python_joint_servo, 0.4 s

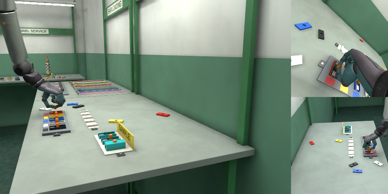R joints -68 50 7 113 70 -35 -29, 271 424 34, 4 2 -100, 91 42 5, 1, tips 18 34 106, 19 56 108, 6 45 63, -10 43 56, -22 42 51. Torso joints 746. Base. Camera 759 -671 302, -5 98 -19, 100 5 -1
arm.servo_j([-1.179, 0.864, 0.120, 1.975, 1.213, -0.608, -0.506])
arm.gripper.move(0.001)
arm.move_thumb(0.018, 0.034, 0.106)
arm.move_index(0.019, 0.056, 0.108)
arm.move_middle(0.006, 0.045, 0.063)
arm.move_ring(-0.010, 0.043, 0.056)
arm.move_little(-0.022, 0.042, 0.051)
torso.move(0.746)
base.move(0.000, 0.000, 0.000)

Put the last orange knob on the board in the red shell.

arm.servo_j([-1.190, 0.884, 0.115, 1.961, 1.224, -0.622, -0.518])
arm.gripper.move(0.000)
arm.move_thumb(0.019, 0.050, 0.097)
arm.move_index(0.023, 0.040, 0.097)
arm.move_little(-0.021, 0.042, 0.051)
